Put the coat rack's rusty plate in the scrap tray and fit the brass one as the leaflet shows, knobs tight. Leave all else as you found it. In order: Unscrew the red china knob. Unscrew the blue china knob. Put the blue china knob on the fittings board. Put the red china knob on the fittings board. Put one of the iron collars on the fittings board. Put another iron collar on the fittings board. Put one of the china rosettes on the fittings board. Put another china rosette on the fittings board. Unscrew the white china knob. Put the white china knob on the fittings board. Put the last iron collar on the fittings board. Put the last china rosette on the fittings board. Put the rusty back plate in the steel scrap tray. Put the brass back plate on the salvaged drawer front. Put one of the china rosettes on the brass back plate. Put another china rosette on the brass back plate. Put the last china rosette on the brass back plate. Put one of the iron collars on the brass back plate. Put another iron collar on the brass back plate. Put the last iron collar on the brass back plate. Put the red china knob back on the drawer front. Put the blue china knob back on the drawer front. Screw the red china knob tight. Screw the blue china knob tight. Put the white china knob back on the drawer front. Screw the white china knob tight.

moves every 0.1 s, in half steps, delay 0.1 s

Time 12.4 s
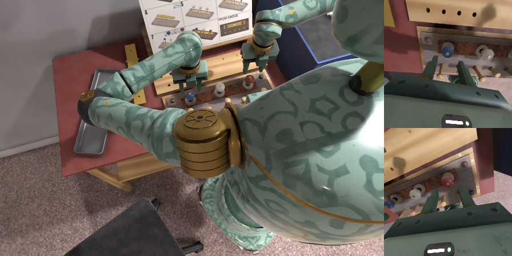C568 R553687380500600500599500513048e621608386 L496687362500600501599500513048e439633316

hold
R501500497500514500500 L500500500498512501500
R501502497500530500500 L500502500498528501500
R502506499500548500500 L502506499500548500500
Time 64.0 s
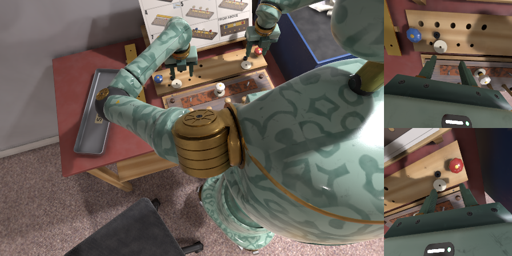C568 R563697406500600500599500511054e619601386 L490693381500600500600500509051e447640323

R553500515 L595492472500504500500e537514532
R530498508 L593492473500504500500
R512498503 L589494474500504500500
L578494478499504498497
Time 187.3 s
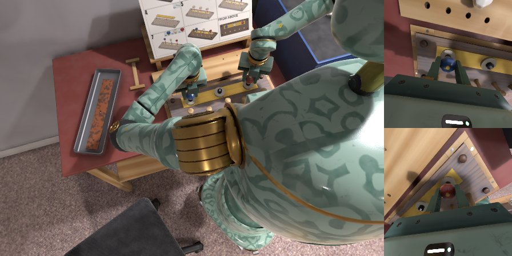C568 R553702379500600500597500476033e612606385 L495702363499600500597501525033e451657307

R504500498499612503500 L499500498499610498500e506508495
R504500498499612503500 L499500498499610498500
R504500498501610502500 L499500498497610499500e505506496
R505500497501610502500 L499500498497610499500
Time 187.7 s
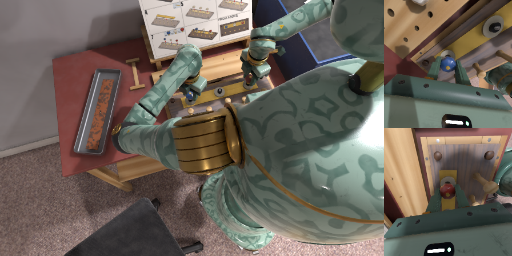C568 R553702379500600500539500408033e615611386 L495702363499600501578501437033e452659306

R505500497501610502500 L499500498497610499500e505506497
R505500497501610502500 L499500498497610499500
R505500496500610500500 L497500499497610499500e506506499
R505500496500610500500 L497500499497610499500
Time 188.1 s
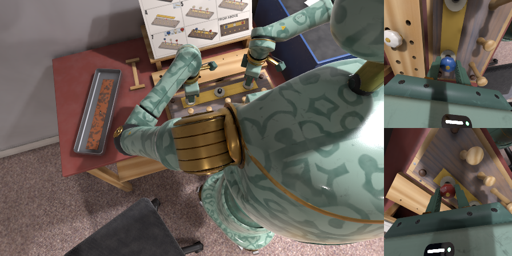C568 R553702379500600500459500409033e618617385 L495702363500600502507502400033e454660305

R505500496498610501500 L498500501498610501500e507506501
R504500494498610501500 L498500501498610501500
R504500494498610501500 L498500501498608501500e507506501
R504500494498610501500 L500500500498610501500
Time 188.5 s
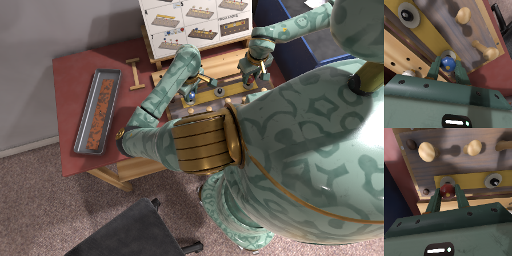C568 R553702379500600500405501468033e621624384 L495702363501600501432501427033e455662304

R504500494499610503500 L500500500498610501500e510506502
R504500494499610503500 L500500500498610501500
R504500494499610503500 L500500500500610500500e511508499
R502500495499610503500 L500500500500610500500
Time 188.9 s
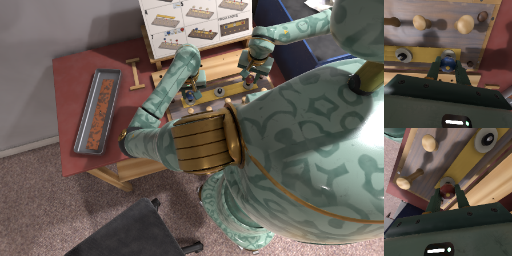C568 R553702379501600500412501548033e623630382 L495702363501600500400501500033e456663304

R502500495499610503500 L500500500500610500500e511510499
R502500495499610503500 L501500502500610500500
R502500495499610503500 L501500502500610500500e514510498
R502500495501602502500 L502500499500602500500
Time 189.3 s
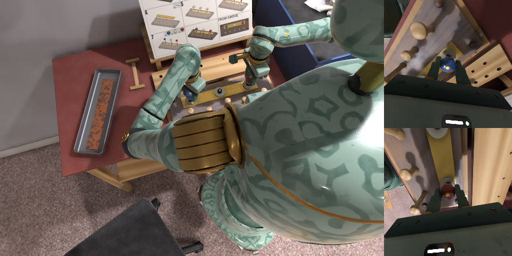C568 R553702379501600500466500594033e624638379 L495702363500600500425500566033e458665303

R500500496501564502500 L502498499500564500500
R501500497
R501500497501502502500 L502498499500504500500
hold
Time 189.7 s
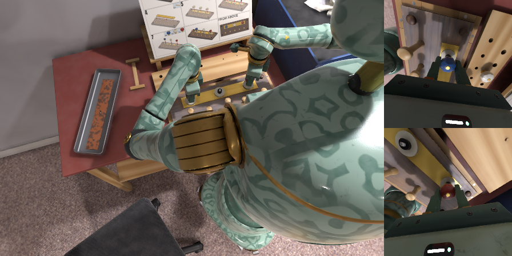C568 R553702379501600500524500597033e625643376 L495702363500600500475500597033e459666303

hold
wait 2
R501500497501496502510 L502498499500496500510
R501500497501484502500 L502498499500484500500
R501500497501448502500 L502498499500448500500e499500503
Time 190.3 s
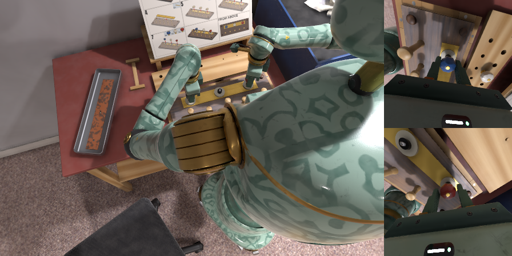C568 R553702379501600500524500597043e625643376 L495702363500600500474500597033e459666303

R500500500500412500500 L500500500500412500500
R500498500500394500500 L500500500500394500500e493492503
R498498501500392500500 L498500501501390502500
R500498500500392500500 L499500498501392502500e492492502
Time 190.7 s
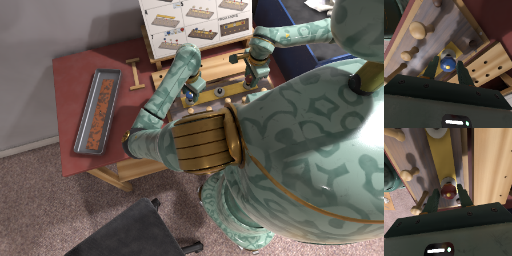C568 R553702379500600500469500595043e625638379 L495702363500600500427500568043e458665304

R499498498500392500500 L501498497500392500500
R499498498501392502500 L500498500500390500500e493494503
R500498500500392500500 L500500500500390500500
R500498500502392499500 L502500499500390500500e495496503
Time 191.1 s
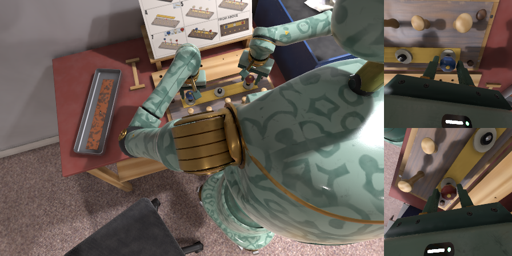C568 R553702379500600500406500533043e623630382 L495702363500600500401500483043e456663304

R500498500502392499500 L500498500501390502500
R502500499500392500500 L500498500501390502500e495494503
R500500500500392500500 L500498500500392500500
R499498498500392500500 L499500498500392500500e494494501
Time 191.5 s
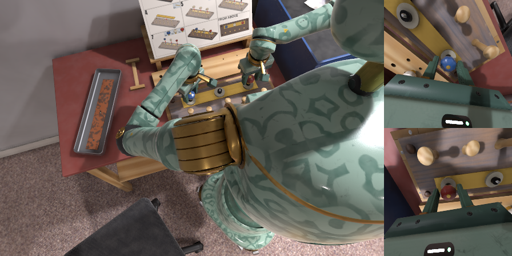C568 R554702379500600500411500455043e621623384 L495702363500600500446500416043e455662305

R499498498500392500500 L499500498501390502500
R500498500500392500500 L502500499500390500500e496496502
R500498500500392500500 L500498500500390500500
R500498500500392500500 L500498500500390500500e497496503
